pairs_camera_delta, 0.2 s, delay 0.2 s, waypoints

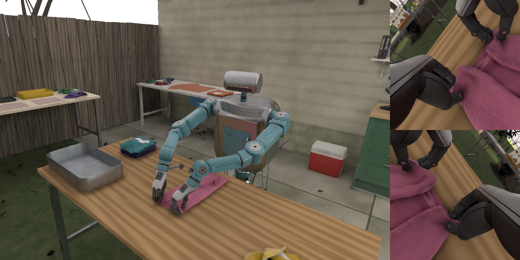R -174 343 1266, -1 93 37, -38 34 -86, 2, tips 16 39 123, 21 57 125, 4 57 124. L -68 375 1187, 1 93 36, 84 -20 51, 2, tips 16 -41 122, 20 -58 124, 4 -58 125. Base. Camera 1576, 2 -94 -34

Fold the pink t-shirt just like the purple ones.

R: position x=+1 y=+0 z=+2 rotation rx=-0.5 ry=+0.0 rz=-0.1 grip=-2 thumb thumb_x=+0 thumb_y=+6 thumb_z=-2 index index_x=+0 index_y=-4 index_z=-1 middle middle_x=+0 middle_y=-2 middle_z=-1 | L: position x=+1 y=+1 z=+0 rotation rx=+0.0 ry=+0.0 rz=-0.1 grip=-1 thumb thumb_x=+0 thumb_y=-6 thumb_z=-2 index index_x=+0 index_y=+6 index_z=-2 middle middle_x=+0 middle_y=+5 middle_z=-1 | base forward=+0 left=+0 turn_left=+0.0
